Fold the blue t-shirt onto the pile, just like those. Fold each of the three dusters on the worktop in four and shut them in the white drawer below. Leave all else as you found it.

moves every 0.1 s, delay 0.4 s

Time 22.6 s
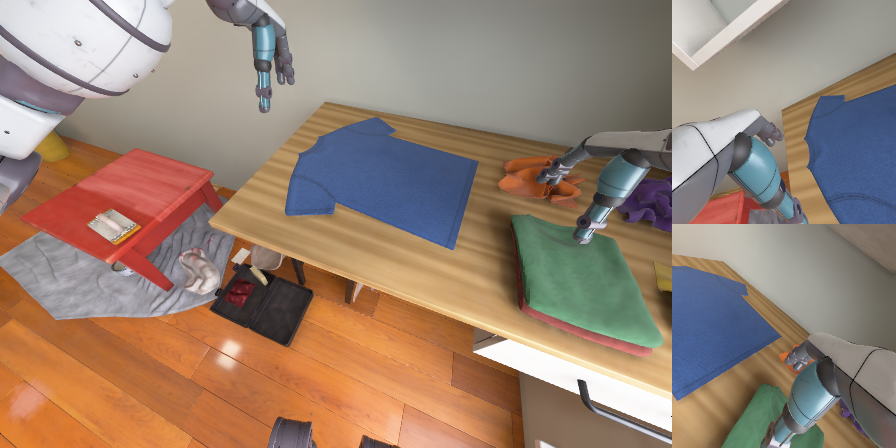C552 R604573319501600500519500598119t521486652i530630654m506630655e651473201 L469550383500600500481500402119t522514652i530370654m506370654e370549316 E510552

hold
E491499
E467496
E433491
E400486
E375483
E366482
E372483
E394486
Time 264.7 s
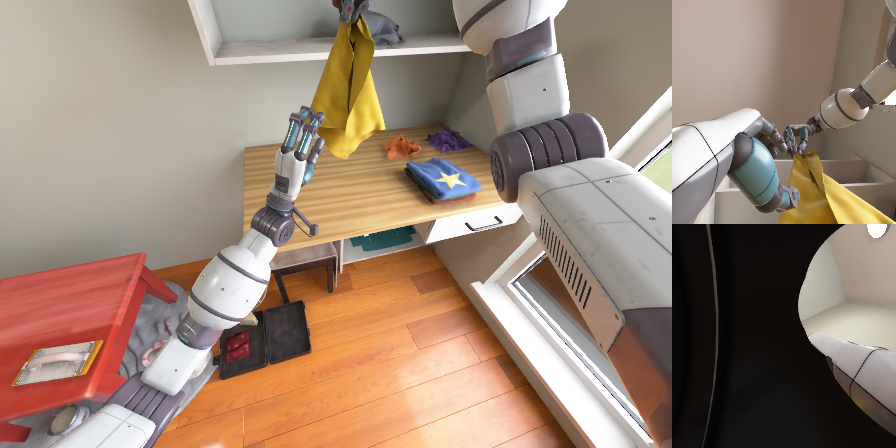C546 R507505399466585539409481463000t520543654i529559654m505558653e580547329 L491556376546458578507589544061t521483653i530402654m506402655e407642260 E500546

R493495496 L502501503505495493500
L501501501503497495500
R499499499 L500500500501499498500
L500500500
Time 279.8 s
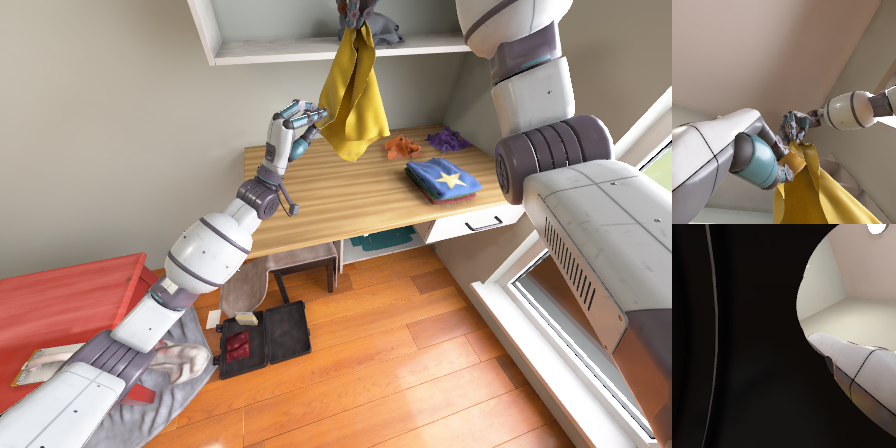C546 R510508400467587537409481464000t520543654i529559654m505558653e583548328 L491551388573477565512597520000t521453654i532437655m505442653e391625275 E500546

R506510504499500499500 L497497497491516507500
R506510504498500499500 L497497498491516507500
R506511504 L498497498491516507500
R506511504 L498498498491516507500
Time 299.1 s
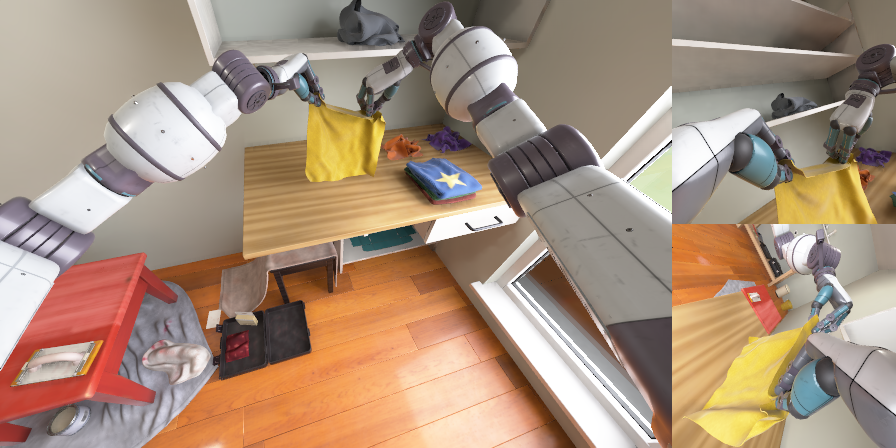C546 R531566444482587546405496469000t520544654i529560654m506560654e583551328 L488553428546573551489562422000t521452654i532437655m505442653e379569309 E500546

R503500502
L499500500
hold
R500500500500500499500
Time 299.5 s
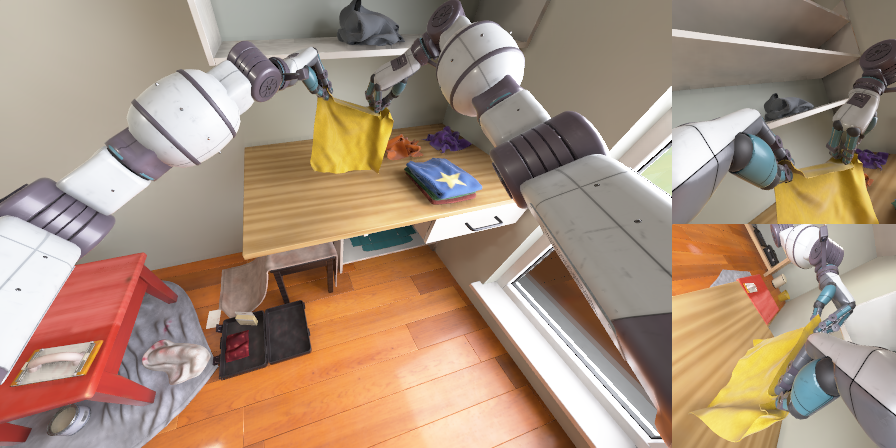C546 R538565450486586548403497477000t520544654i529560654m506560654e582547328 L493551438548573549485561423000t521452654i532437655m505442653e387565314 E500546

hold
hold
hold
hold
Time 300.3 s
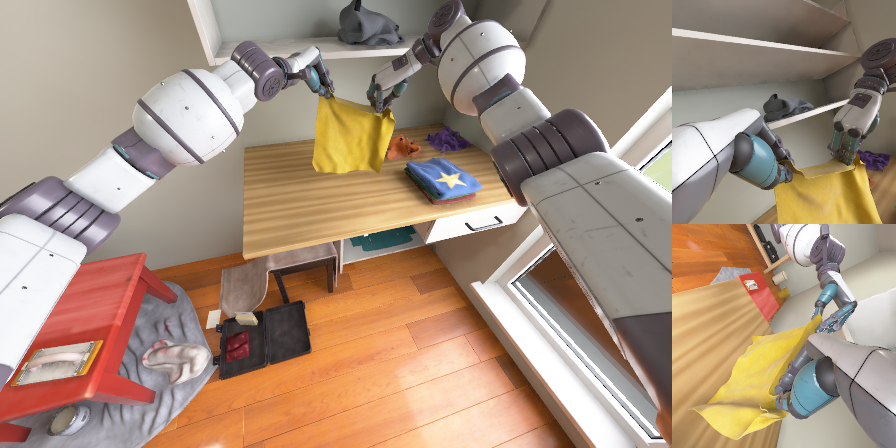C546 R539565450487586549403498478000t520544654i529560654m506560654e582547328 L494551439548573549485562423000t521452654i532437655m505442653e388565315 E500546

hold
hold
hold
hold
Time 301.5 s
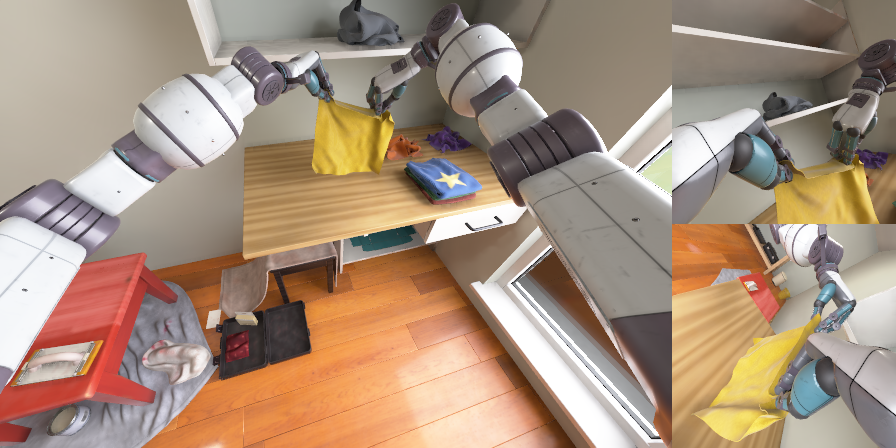C546 R539568450487587547403498478000t520544654i529560654m506560654e581547329 L494554438548573549484562423000t521452654i532437655m505442653e387566314 E500546

R496511487495500499500e509509496 L493521486
R495510483495500499500 L492522482500502500500
R495510480495500498500 L492524478
R495512478494500499500 L492525477
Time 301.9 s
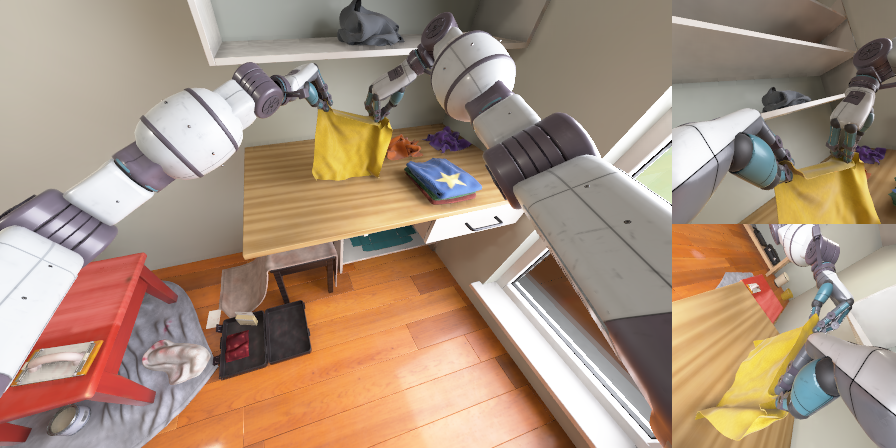C546 R538573448489590543403499478000t520544654i529560654m506560654e580549329 L493561436548573549484562423000t521452654i532437655m505442653e385570312 E500546

R496513477494500499500 L495526477499501500500
R499515478494500499500 L497527477500502500500
R501517478494500499500 L500528478e489515483
R502520478494501499500 L501529478501502500500
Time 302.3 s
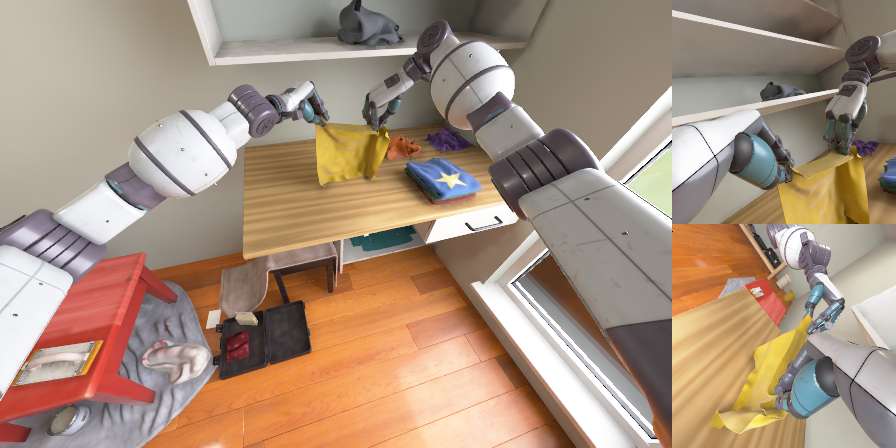C546 R536578441492593537402500478000t520544654i529560654m506560654e585554327 L490570429549573548483562423000t521452654i532437655m505442653e379576306 E500546

R503522478494501499500 L502529477502502500500
R503523478494501499500 L503530476
R504525477494501499500 L503530476502501501500
R504526477494501499500e516518488 L504530476502501501500
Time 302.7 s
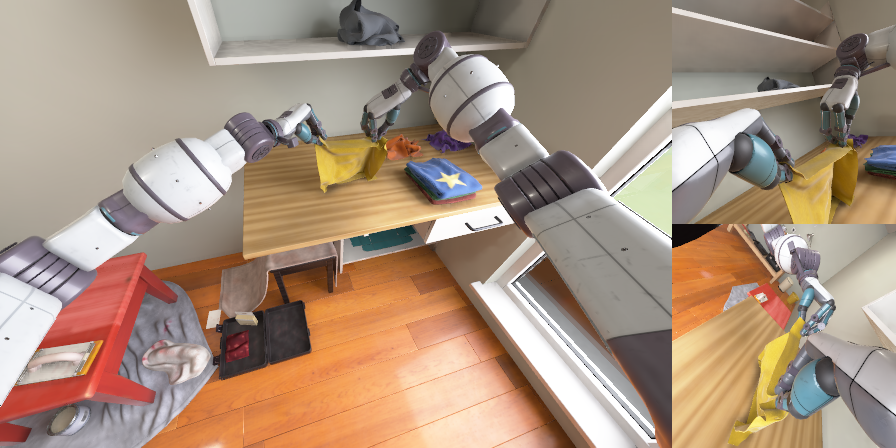C546 R535584432493595529402500478000t520544654i529560654m506560654e591562324 L488581419550573547482562424000t521452654i532437655m505442653e374584298 E500546

R505527477494500500500e515517488 L504530476502501500500
R505525477494500500500 L504529476502502500500
R506524477495501499500 L504526477502502500500
R506524478495501499500 L505525477502501500500
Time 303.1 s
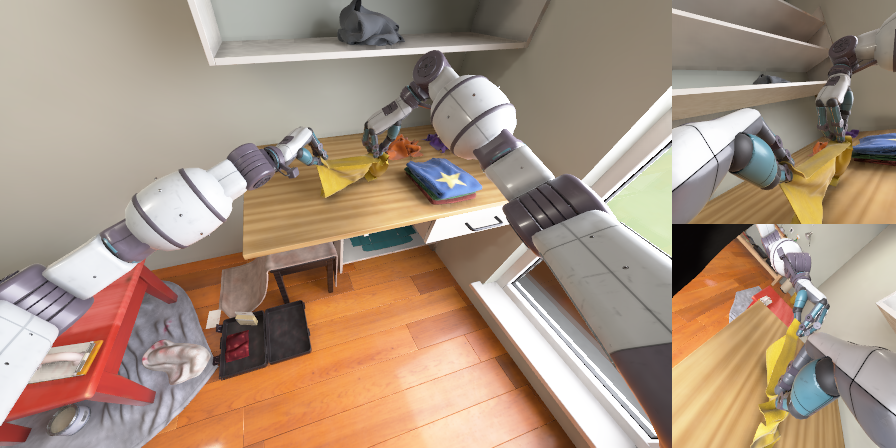C546 R536593422496597522402500480000t520544654i529560654m506560654e597570319 L489593410551572548480564426000t521452654i532437655m505442653e372593290 E500546

R506523479495501499500 L506524478502501500500
R506522480495501499500 L506522479502501500500
R505522480496501499500 L505520480502501500500
R505520481496501500500 L505519480502501500500
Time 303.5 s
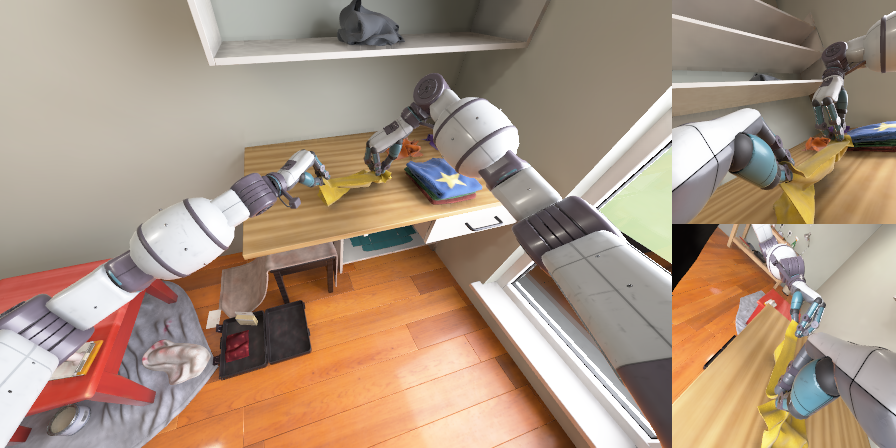C546 R538604412497599515402500481000t520544654i529560654m506560654e603578314 L491605400551570549478566428000t521452654i532437655m505442653e371603281 E500546

R505519481497501500500 L505519481502501500500e501513483
R505518482497501499500 L506517481502501500500e501512484
R506518483497501499500 L505515482502502500500e502513484
R505517484497500500500 L504514484e503514484
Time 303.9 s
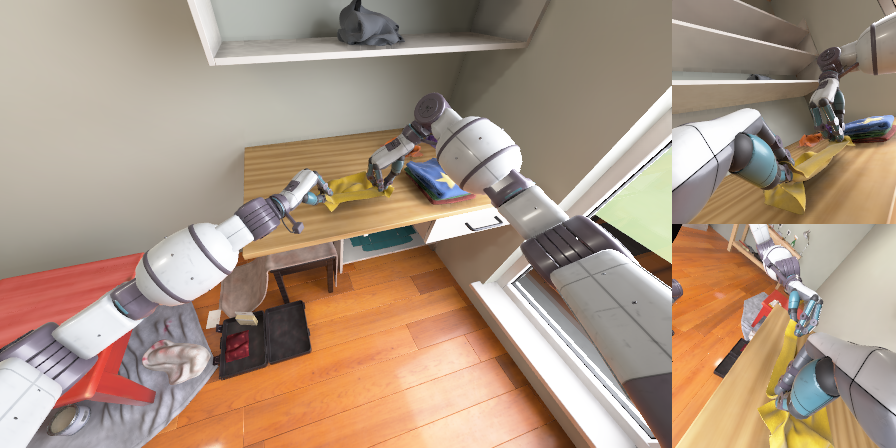C546 R540614403499600509402500483000t520544654i529560654m506560654e608584308 L493613391552569551477568431000t521452654i532437655m505442653e372612272 E500546

R504515486497500500500 L504513485501501500500e503512485
R504514487497501499500 L504512486501501500500
R504513488497501499500 L503510487502501500500
R503511489e507503493 L502509489
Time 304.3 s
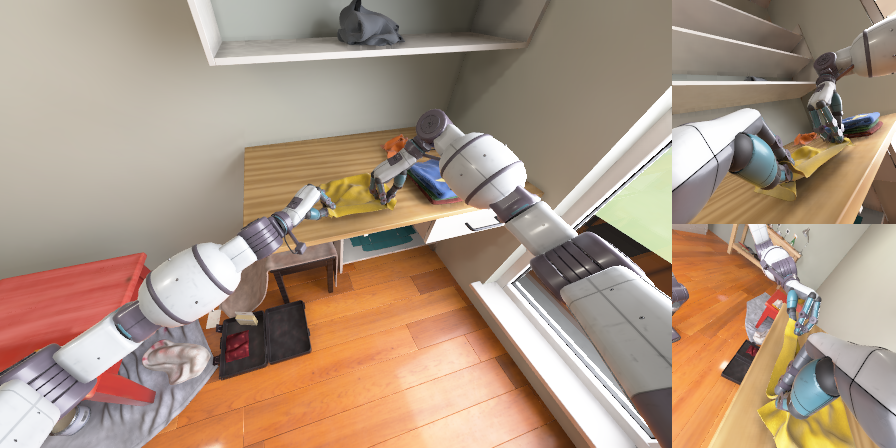C546 R542622395500600505401501484000t520544654i529560654m506560654e612589303 L495620383553567552476570433000t521452654i532437655m505442654e373618265 E500546

R501507493498500500500 L502506493
hold
hold
hold
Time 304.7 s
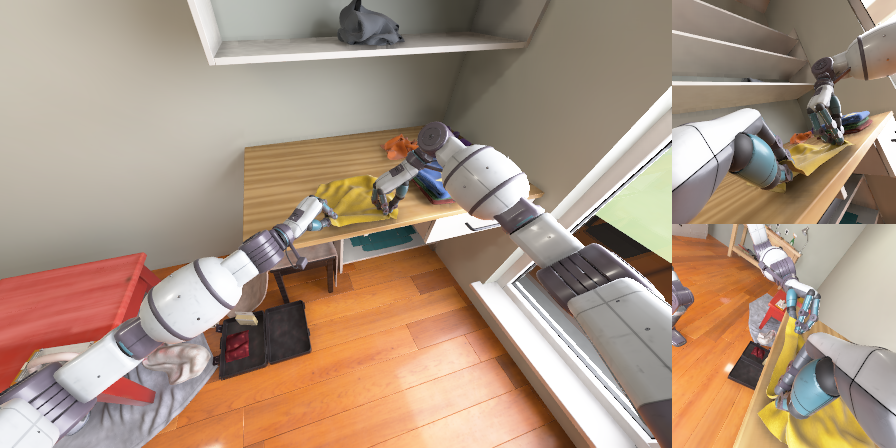C546 R544627390501600501401501485000t520544654i529560654m506560654e615592299 L497625377554566552475572435000t521452654i532437655m505442654e374623259 E500546

R501502500499499502500
R501504499498498503500
R501506499498498503500
R501505500498498503500
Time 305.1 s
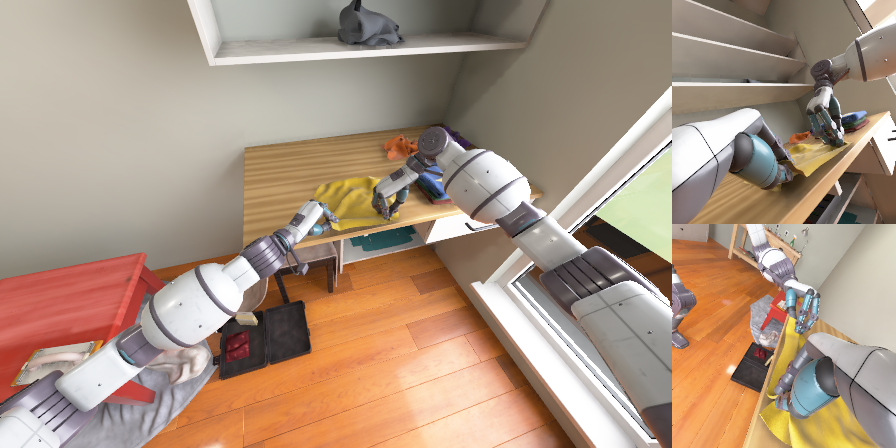C546 R544629388501600499401501485000t520544654i529560654m506560654e616592298 L497627375554566552475572435000t521452654i532437655m505442654e375624257 E500546

hold
hold
hold
R500501500
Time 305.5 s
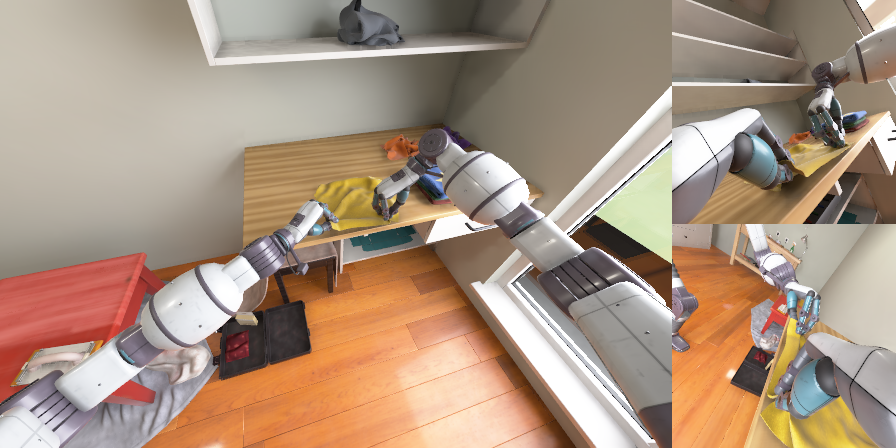C546 R545631387497600497402497483000t520544654i529560654m506559654e615593298 L497627375554566552475572435000t521452654i532437655m505442654e375624257 E500546

hold
hold
R500501500
hold
R500502500
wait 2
Rt505532487i499482492m501492495
R501502500t504520492i500497498m500502498
R502502500t502495499i500518502m499520501
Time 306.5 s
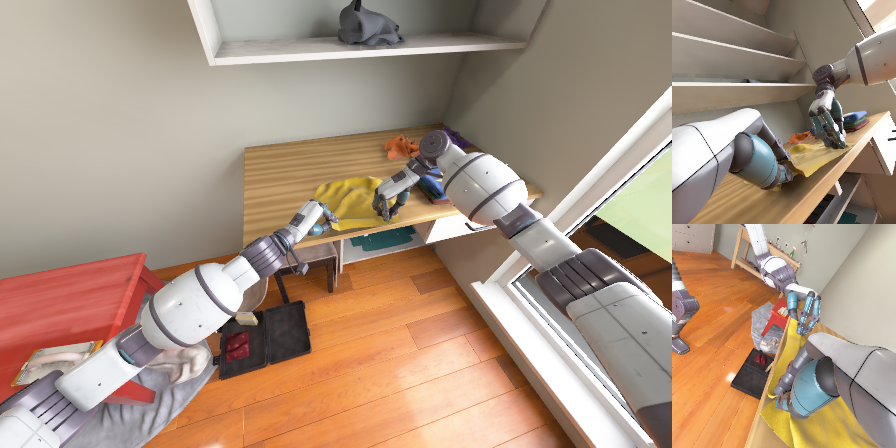C546 R545631388496600496402495482000t520544654i529560654m506559654e615594298 L497627375554566552475572435000t521452654i532437655m505442654e375624257 E500546

R503502500t502478500i500531502m499535503
R503501501t502472501i500533499m500528501
R504501501t501473500i500525498m501516499
R504502501t500481499i500510499m500507499
R504502501t500487499i500501500
R504502501m500501499
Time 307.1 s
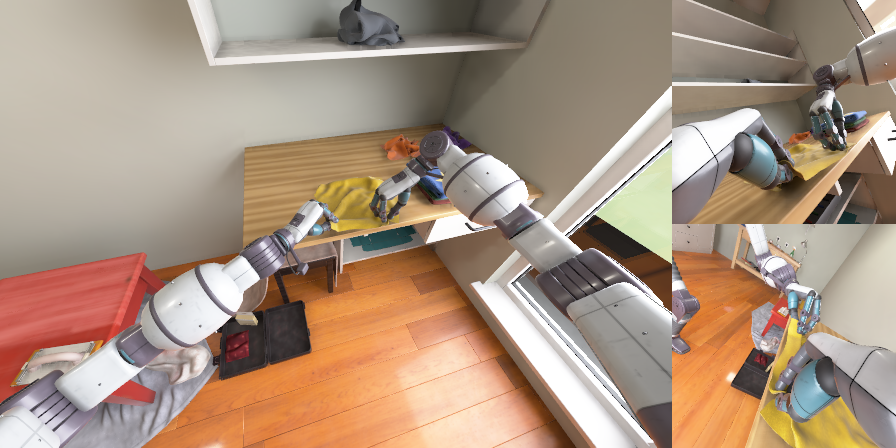C546 R545632387496600496402495482017t521540653i530575656m505579656e615594298 L497627375554566552475572435000t521452654i532437655m505442654e375624257 E500546

R504502501t500497500 L500500500
R504502501t500507501i500498500m500498500
R504502501t501518500i500492499m500495500
R503502501t502528498i500486498m500492499
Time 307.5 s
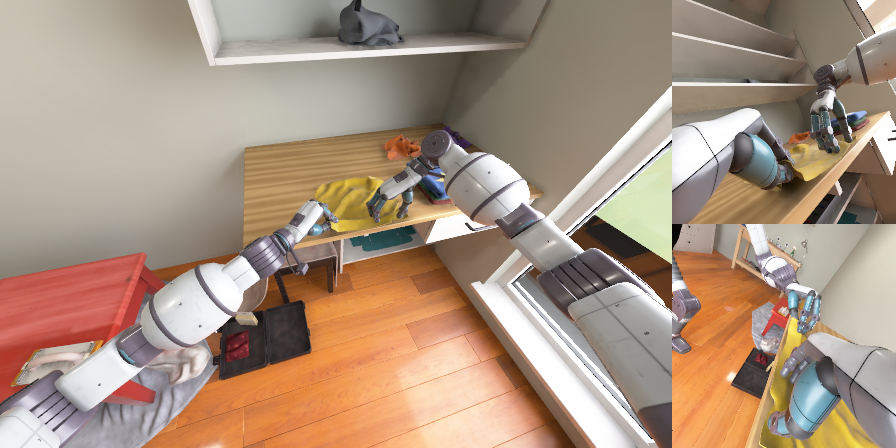C546 R547631388496600496402496482063t521513652i530598655m506596655e616594298 L497627375554566552475572435000t521452654i532437655m505442654e375624257 E500546

R503502501t502525496i500487497m500492498
R503501501t500512498i500492499m500493499
R503500501t498483502i500512502m500507501
R503500501t498479504i500515503m500510502
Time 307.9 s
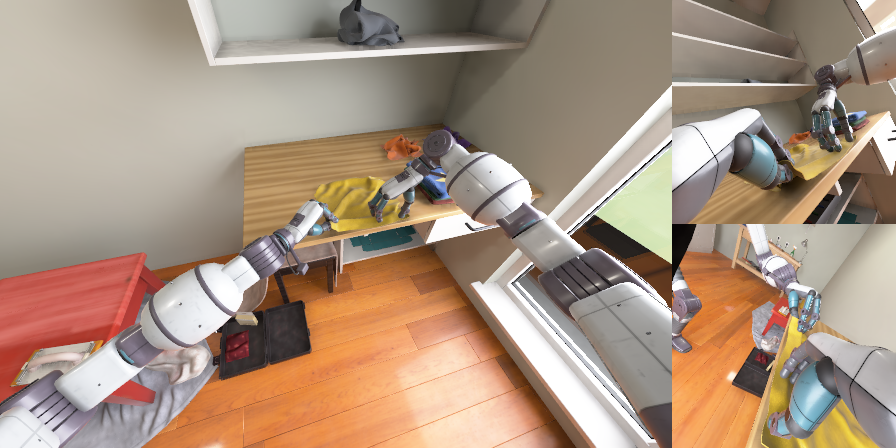C546 R548631388496600496402496482056t521518653i530593654m506594654e616593298 L497626375554566552475572435000t521452654i532437655m505442654e375624257 E500546

R503501500i500512501
R504502500t500489501i500504500
R504503501t500491500
R504503501t501492500
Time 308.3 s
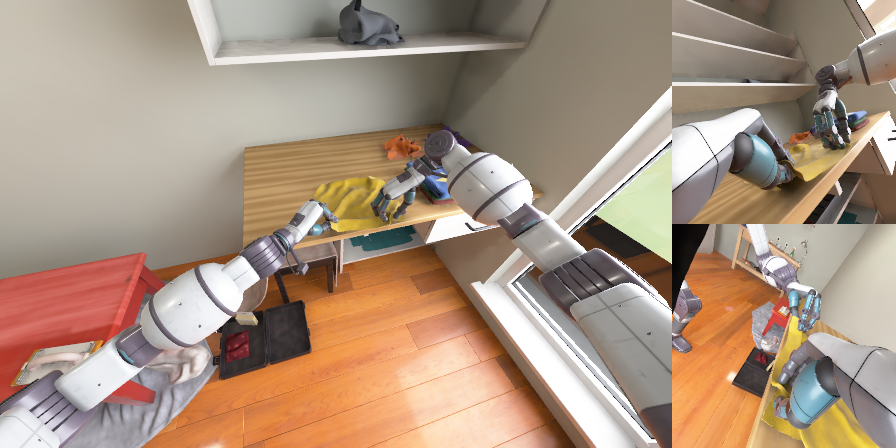C546 R549632388496600496402495482030t522536651i530584653m506588653e616593298 L497627375554566552475572435000t521452654i532437655m505442654e375624257 E500546

hold
hold
hold
hold
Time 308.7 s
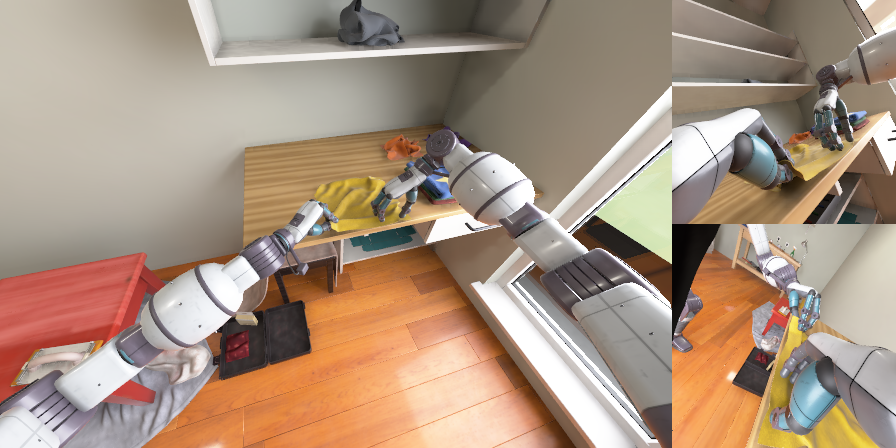C546 R550631388496600497402496482055t521521653i530596655m506596655e617593298 L497627375554566552475572435000t521452654i532437655m505442654e375624257 E500546

R501503498t501497501 L501501498
R502503496499500500500 L501502496
R502503494t501498501 L501503494
R502504493498499500500t501499500 L501502493
R503504492 L502502492
R503504491498499500500t502500500 L502503492
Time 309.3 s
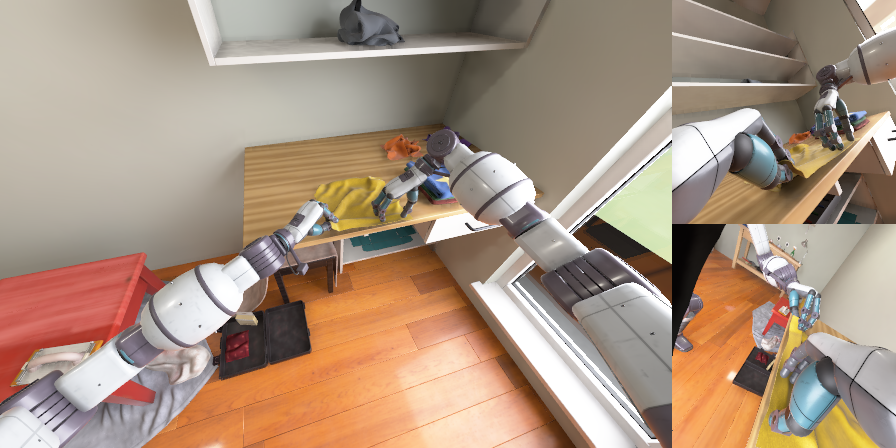C546 R551631388496600497402496482058t521518653i530596655m506596655e617593297 L497627375554566552475572435000t521452654i532437655m505442654e375624257 E500546

R503504491t503501500 L502504492
R502504491498499499500 L501503492
R502504491t503501500 L501503492
R502504492 L501503493
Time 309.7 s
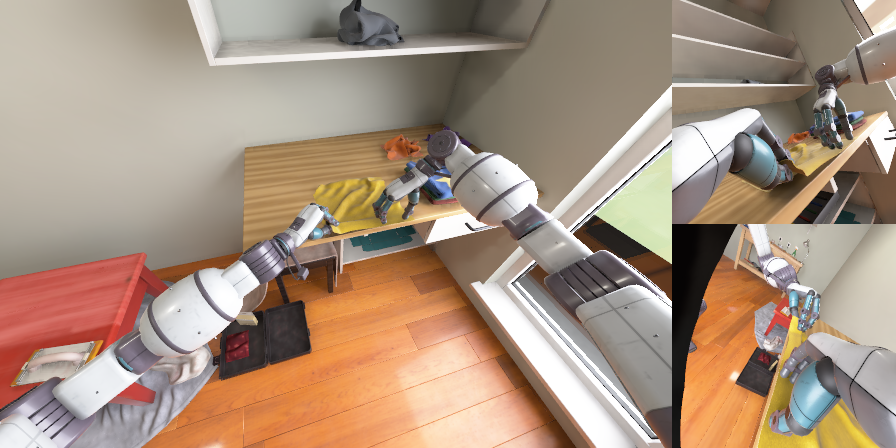C546 R552631386497600495402496481059t520517653i530596655m506596655e618593296 L498628372554566552475572435000t521452654i532437655m505442654e375626254 E500546

R502503493499500500500t502501500 L502503494
R502502494t501501500 L502502495
Rt499501500
L500501499
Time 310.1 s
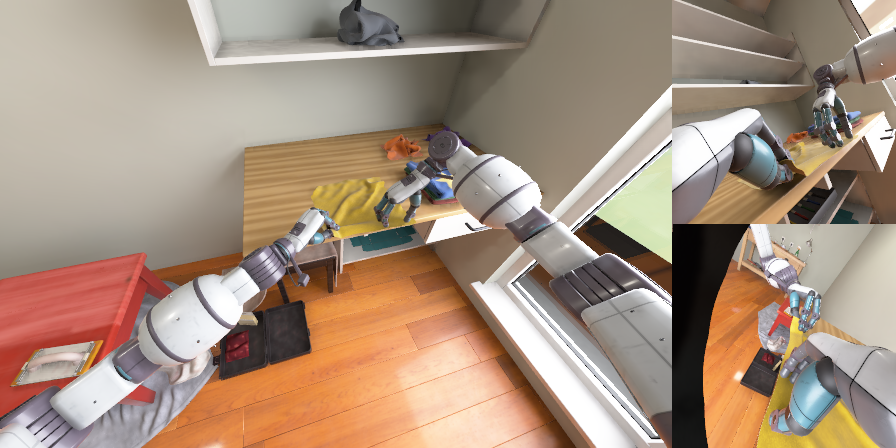C546 R552632382499600494402498480057t522519653i530596655m506596655e620593295 L498629368554566552475572435000t521452654i532437655m505442654e375627251 E500546

R500502500499500499500
Rt499500500
hold
R500501499499501501500
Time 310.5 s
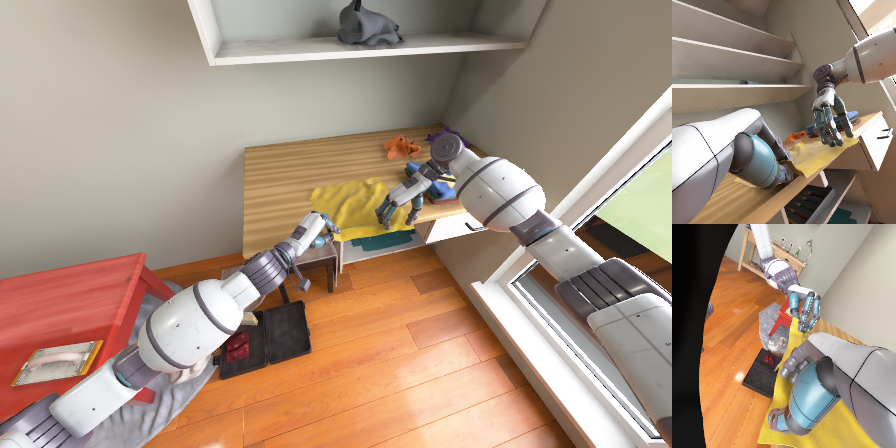C546 R553632380499600493402498480056t523519653i530596655m506596654e621594293 L499629366554566552475572435000t521452654i532437655m505442654e375628249 E500546

R501498498499503502500
R503495498498506504500
R503492497498507505500
R504492497498508505500
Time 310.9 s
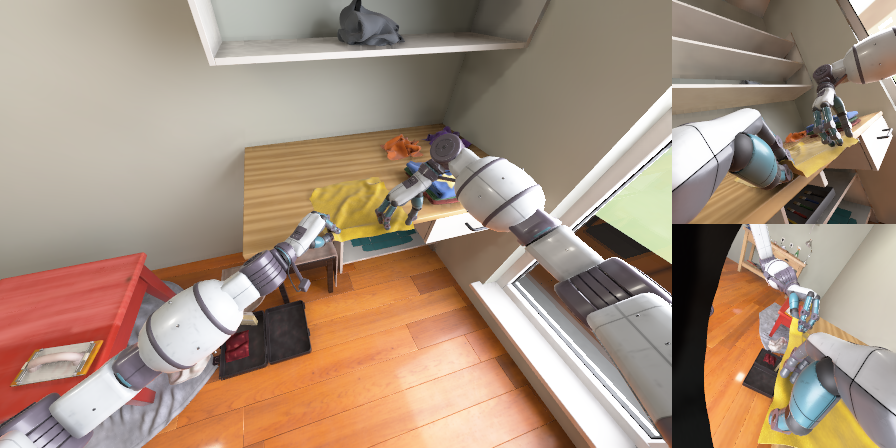C546 R553632380499600493402498480056t522520653i530596655m506596654e621594293 L499630366554566552475572435000t521452654i532437655m505442654e375628249 E500546

R504492497498508506500
R504493496498509507500
R505494495498509507500 L500500500
R506495495499510507500
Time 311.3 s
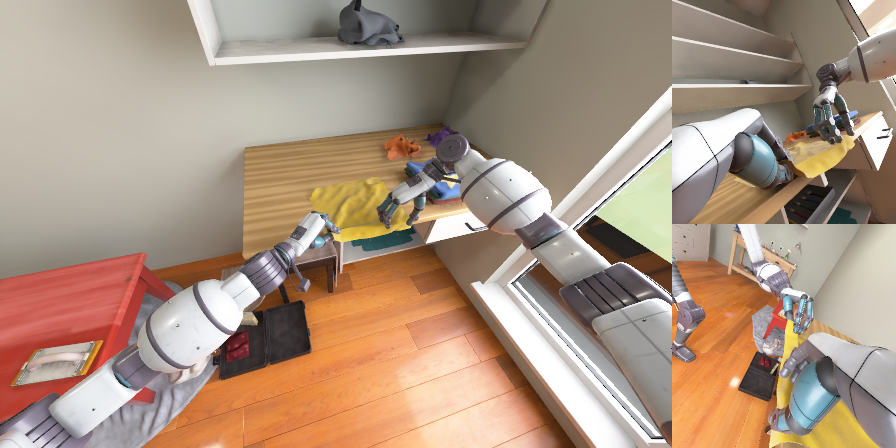C546 R554630379494599491401492487056t522520653i530596655m506596655e623595290 L499630366554566552475572435000t521452654i532437655m505442654e375628249 E500546

R506496494500510508500
R507496493500511509500e517506475
R507495492500511509500
R507496492501511509500
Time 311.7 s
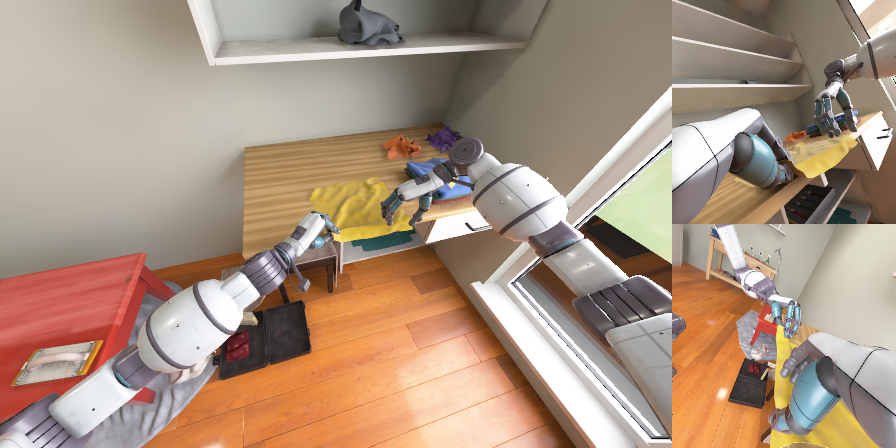C546 R555627377484598490401484500056t522520653i530596655m506596655e628597285 L499630366554566552475572435000t521452654i532437655m505442654e375628249 E500546

R507496491501512510500
R509497491501512510500
R509498491501512510500
R508499492501512510500
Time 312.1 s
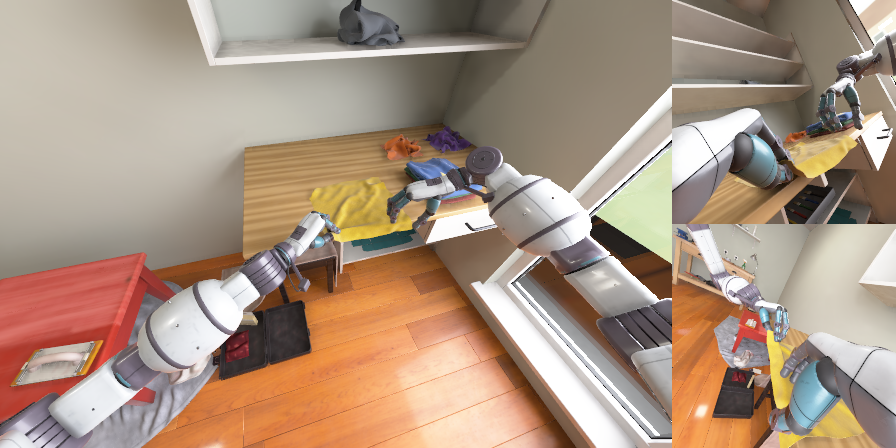C546 R557625375471595493405472515056t522520653i530596655m506596655e634599275 L499630366554566552475572435000t521452654i532437655m505442654e375628249 E500546

R507499492501513510500
R507500493502512510500
R507502494504511511500
R507505494505510511500e502514468
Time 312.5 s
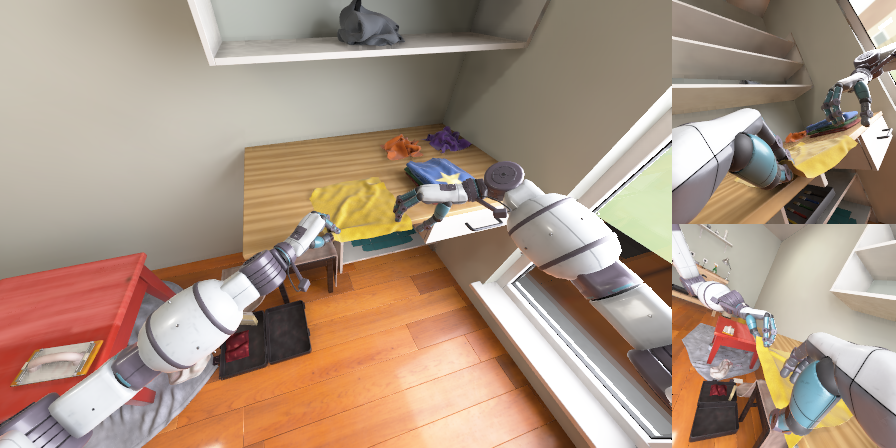C546 R560623371458591501413460530056t522520653i530596655m506596655e640603262 L499630366554566552475572435000t521452654i532437655m505442654e375628249 E500546

R507507494507509511500e498518468
R507510495508508511500e491523469
R507513495508507511500
R507514495508507511500
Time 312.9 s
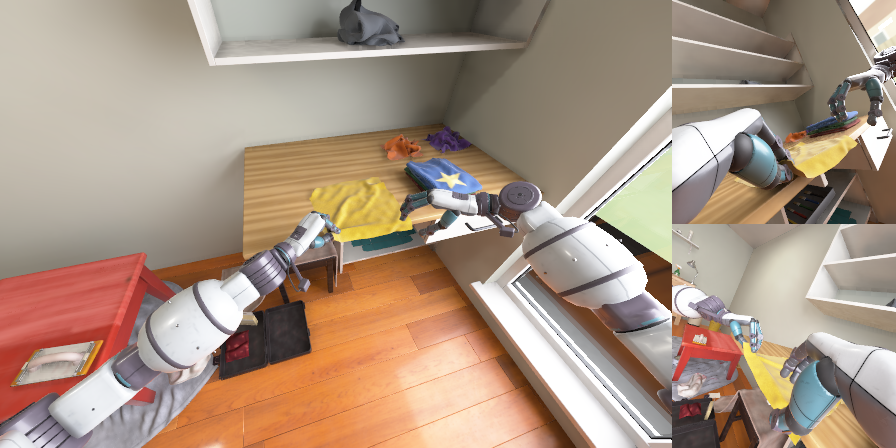C546 R562622369446584512426447542056t522520653i530596655m506596655e643607249 L499630366554566552475572435000t521452654i532437655m505442654e375628249 E500546

R507516495508508511500
R506516496508508511500
R505516497508507510500
R504515497508507509500
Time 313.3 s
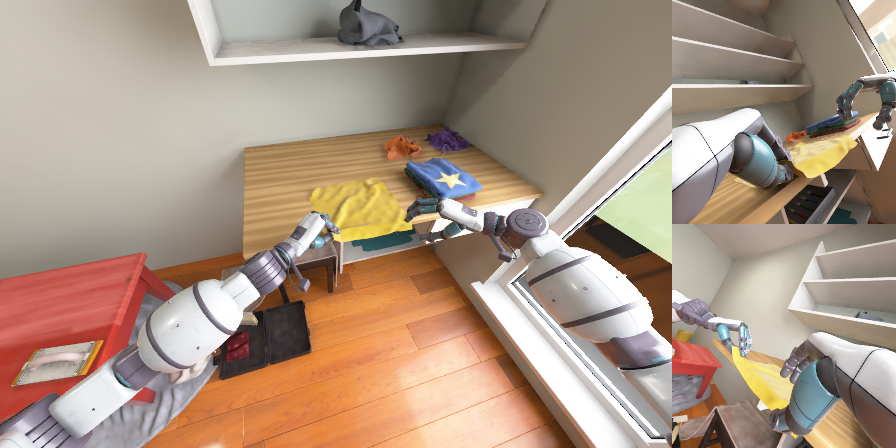C546 R564625367436572527441432543056t522520653i530596655m506596655e640616236 L499630366554566552475572435000t521452654i532437655m505442654e375628249 E500546

R503513497507507509500
R503512497507507509500
R502510498507507509500e467523487
R500508500506506508500e471519492
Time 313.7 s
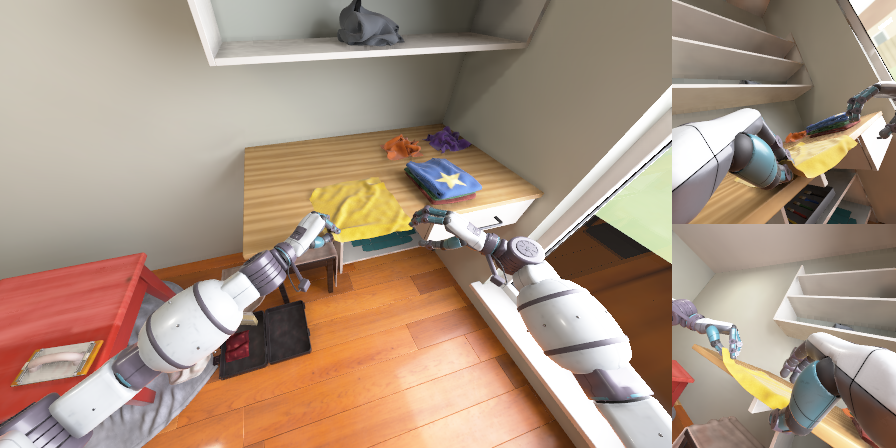C546 R567631366430558542457419540056t522520653i530596655m506596655e628630225 L499630366554566552475572435000t521452654i532437655m505442654e375628249 E500546

R497505503504504506500e477513498
R493503509502502503500e483509507
R488501518e488505517
R483502524e490503523
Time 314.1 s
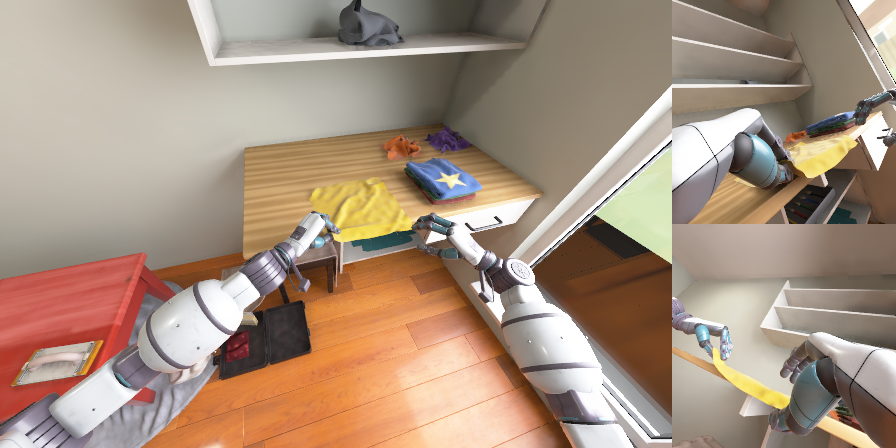C546 R568635366428543554472410534056t522520653i530596655m506596655e614641219 L499630366554566552475572435000t521452654i532437655m505442654e375628249 E500546

R481501526500500500500e491502525
R485501520e493501519
R493500510
R498499502
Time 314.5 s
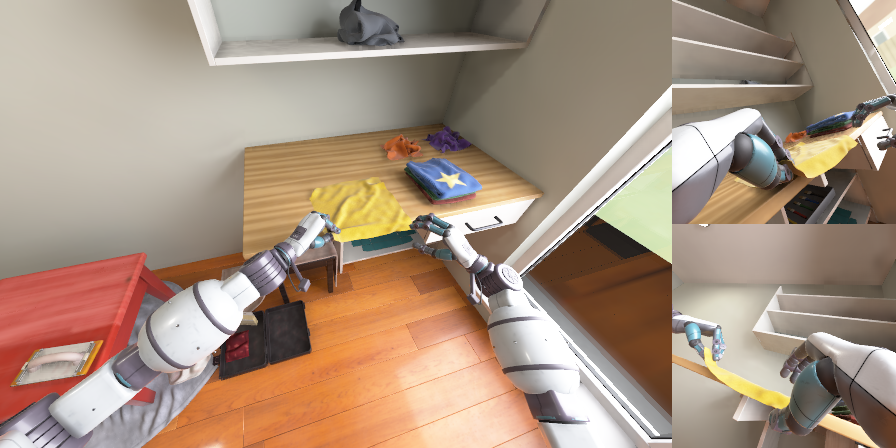C546 R565636370428537559478408531056t522520653i530596655m506596655e606645221 L499630366554566552475572435000t521452654i532437655m505442654e375628249 E500546

R500500499
hold
hold
Rt500501500i500499500m500498500
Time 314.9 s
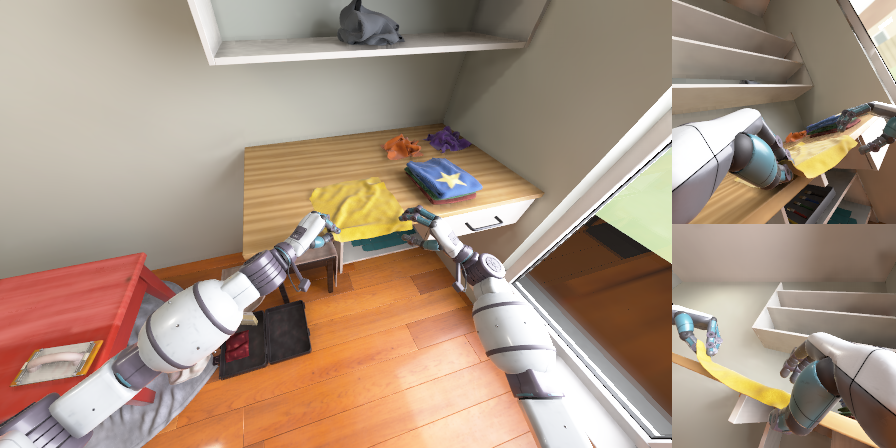C546 R560636378428537558478408531056t522520653i530596655m506596655e603645229 L499630366554566552475572435000t521452654i532437655m505442654e375628249 E500546

Rt500505500i500495500m500495500
Rm500495500
Rt500504500i500495500m500495500
R500500501t500504500i500495500m500495500
Ri500495500m500495500
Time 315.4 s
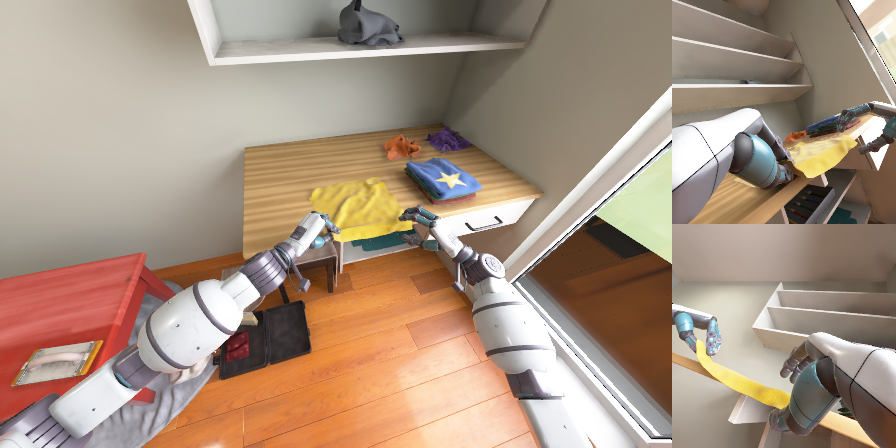C546 R560636378428537559478408531056t522520653i530596655m506596655e603645229 L499630366554566552475572435000t521452654i532437655m505442654e375628249 E500546

Rt500504500i500495500m500495500
Rt500504500i500495500m500495500
Rt500504500i500495500m500495500
Rt499504500i500495500m500495500
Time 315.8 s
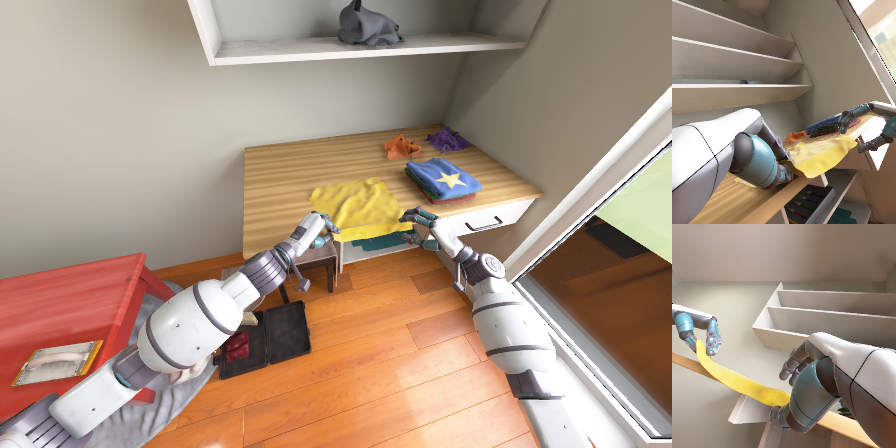C546 R560636378428537559478408531044t522525653i530589655m506589655e603645229 L499630366554566552475572435000t521452654i532437655m505442654e375628249 E500546

Rt499504500i500495500m500495500
Rt500505500i500495500m500495500
Rt500505500i500495500m500495500
Rt500505500i500495500m500495500
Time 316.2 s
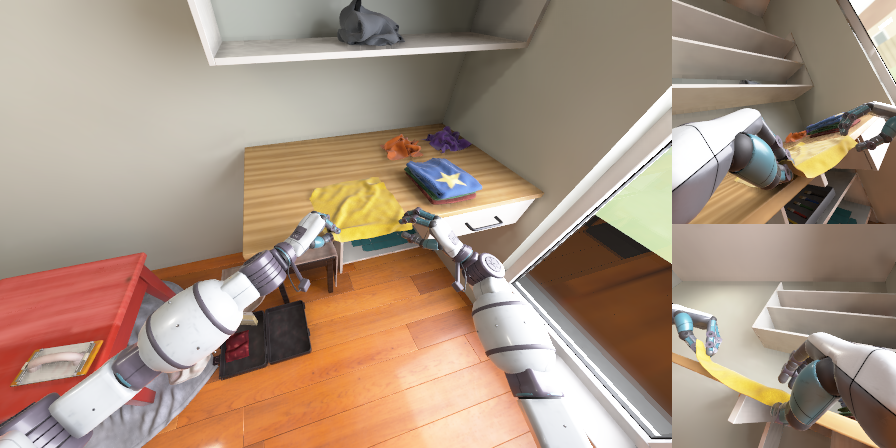C546 R560636378428537559478408531033t522530653i530583655m506583655e603645229 L499630366554566552475572435000t521452654i532437655m505442654e375628249 E500546

Rt500505500i500495500m500494500
Rt500505500i500495500m500494500
Rt500505500i500495500m500494500
Rt500505500i500494500m500494500
